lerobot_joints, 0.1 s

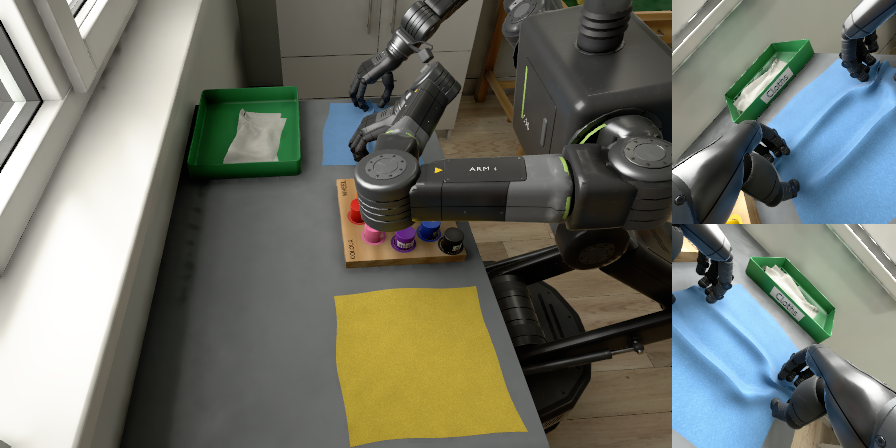R joints 56 104 -65 139 55 -39 43, 365 -351 14, 0 0 -100, 98 20 0, 31, tips 15 25 123, 21 67 124, 4 74 125, -12 71 122, -27 73 109. L joints 92 -6 -94 110 43 -99 100, 372 -152 15, 0 -1 -100, -98 22 0, 39, tips 15 -18 124, 21 -70 125, 4 -75 125, -12 -72 122, -28 -74 109. Torso joints 152. Base. Camera 476 671 687, -1 -67 -74, -100 1 0
{"right_j1.pos": 56.4, "right_j2.pos": 104.1, "right_j3.pos": -65.0, "right_j4.pos": 138.8, "right_j5.pos": 55.0, "right_j6.pos": -38.6, "right_j7.pos": 43.5, "right_grip.pos": 32, "right_thumb_x.pos": 15.1, "right_thumb_y.pos": 25.0, "right_thumb_z.pos": 123.1, "right_index_x.pos": 21.1, "right_index_y.pos": 67.5, "right_index_z.pos": 124.3, "right_middle_x.pos": 4.3, "right_middle_y.pos": 73.9, "right_middle_z.pos": 124.6, "right_ring_x.pos": -12.4, "right_ring_y.pos": 71.2, "right_ring_z.pos": 121.9, "right_little_x.pos": -27.4, "right_little_y.pos": 73.2, "right_little_z.pos": 109.2, "left_j1.pos": 91.5, "left_j2.pos": -6.0, "left_j3.pos": -93.7, "left_j4.pos": 109.8, "left_j5.pos": 42.6, "left_j6.pos": -98.6, "left_j7.pos": 100.2, "left_grip.pos": 41, "left_thumb_x.pos": 14.8, "left_thumb_y.pos": -18.3, "left_thumb_z.pos": 124.3, "left_index_x.pos": 21.0, "left_index_y.pos": -69.5, "left_index_z.pos": 124.8, "left_middle_x.pos": 4.1, "left_middle_y.pos": -75.5, "left_middle_z.pos": 124.9, "left_ring_x.pos": -12.3, "left_ring_y.pos": -72.1, "left_ring_z.pos": 121.5, "left_little_x.pos": -27.5, "left_little_y.pos": -73.9, "left_little_z.pos": 109.5, "t1.pos": 152.2, "forward.pos": 0.0, "left.pos": 0.0, "turn_left.pos": 0.0}

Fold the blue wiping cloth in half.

{"right_j1.pos": 56.4, "right_j2.pos": 104.0, "right_j3.pos": -65.3, "right_j4.pos": 138.8, "right_j5.pos": 54.6, "right_j6.pos": -38.3, "right_j7.pos": 43.8, "right_grip.pos": 1, "right_thumb_x.pos": 17.1, "right_thumb_y.pos": 45.0, "right_thumb_z.pos": 118.1, "right_index_x.pos": 20.1, "right_index_y.pos": 57.5, "right_index_z.pos": 122.3, "right_middle_x.pos": 4.3, "right_middle_y.pos": 65.9, "right_middle_z.pos": 123.6, "right_ring_x.pos": -12.4, "right_ring_y.pos": 66.2, "right_ring_z.pos": 121.9, "right_little_x.pos": -27.4, "right_little_y.pos": 68.2, "right_little_z.pos": 109.2, "left_j1.pos": 91.5, "left_j2.pos": -5.9, "left_j3.pos": -93.9, "left_j4.pos": 109.7, "left_j5.pos": 42.4, "left_j6.pos": -98.5, "left_j7.pos": 100.3, "left_grip.pos": 6, "left_thumb_x.pos": 16.8, "left_thumb_y.pos": -41.3, "left_thumb_z.pos": 119.3, "left_index_x.pos": 21.0, "left_index_y.pos": -57.5, "left_index_z.pos": 122.9, "left_middle_x.pos": 4.0, "left_middle_y.pos": -68.6, "left_middle_z.pos": 123.4, "left_ring_x.pos": -12.3, "left_ring_y.pos": -67.1, "left_ring_z.pos": 121.5, "left_little_x.pos": -27.6, "left_little_y.pos": -68.9, "left_little_z.pos": 109.5, "t1.pos": 152.0, "forward.pos": 0.0, "left.pos": 0.0, "turn_left.pos": 0.0}
